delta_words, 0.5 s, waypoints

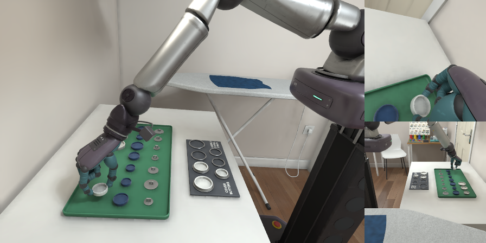R -175 390 391, 0 100 0, -76 0 -65, 20, tips 15 22 124, 15 69 125, 7 44 66, -10 40 58, -21 40 53. Camera 433, 4 44 90, 100 -8 0

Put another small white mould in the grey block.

R right 120 up 30 away 60 ccw 1 close 14t501509499i502491498m500501497r500501498l500500499
